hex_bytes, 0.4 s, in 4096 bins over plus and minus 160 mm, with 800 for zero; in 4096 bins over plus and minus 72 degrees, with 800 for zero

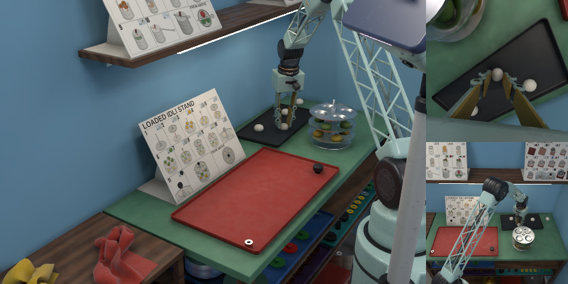R 293 855 1971, -2 99 10, -97 0 -25, 37. Camera 1715, -1 43 90, 100 2 0

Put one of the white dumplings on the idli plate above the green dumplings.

7FA7E3776800800800CCE
